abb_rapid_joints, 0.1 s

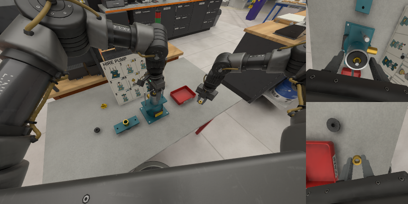R joints 102 45 -125 99 -63 4 13, 513 -381 53, 0 -1 -100, -78 -62 1, 23. L joints 112 -11 -113 82 -66 25 117, 502 -60 182, 0 0 -100, 92 40 0, 67. Torso joints 718. Base. Head -6 53. Camera 124 -9 606, 60 -7 -79, -11 -99 0
T_ROB_R: MoveAbsJ [101.8,45.5,-125.1,98.7,-63.0,4.2,13.4], vmax, fine, tool0;
T_ROB_R: g_MoveTo 22.7;
T_ROB_L: MoveAbsJ [112.3,-11.0,-112.6,81.6,-66.1,25.3,117.2], vmax, fine, tool0;
T_ROB_L: g_MoveTo 67.1;
Set_torso [717.9];
Set_base [0.0,0.0,0.0];
Set_head [-6.4,52.6];

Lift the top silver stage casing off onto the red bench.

T_ROB_R: MoveAbsJ [98.1,45.2,-125.3,97.0,-60.2,1.9,12.0], vmax, fine, tool0;
T_ROB_R: g_MoveTo 11.3;
T_ROB_L: MoveAbsJ [112.3,-11.0,-112.5,81.7,-66.2,25.3,117.3], vmax, fine, tool0;
T_ROB_L: g_MoveTo 45.5;
